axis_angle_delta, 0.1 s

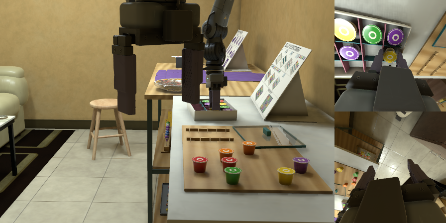R 578 -213 278, 0 0 -100, 0 -100 0, 94. L -67 504 46, 17 -10 -98, 83 -52 20, 39. Base. Camera 1000 -517 389, -78 58 -24, 60 80 1

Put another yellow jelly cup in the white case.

right position: 0.0 0.0 0.0
left position: 0.0 0.0 -0.1; rotation: -0.83 -0.55 -0.08 0.1; gripper: 5.4
base: 0.0 0.0 0.0
